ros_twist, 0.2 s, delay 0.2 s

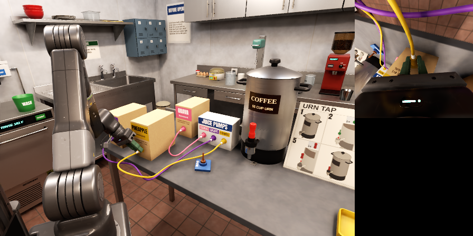R 264 392 894, 61 -12 -78, -50 71 -50, 17. Camera 182 -461 1396, 29 88 -38, 94 -33 -4

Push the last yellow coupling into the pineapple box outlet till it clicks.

twist: {linear: {x: 0.001, y: -0.008, z: -0.010}, angular: {x: -0.07, y: 0.08, z: -0.04}}
gripper: {position: 0.000}
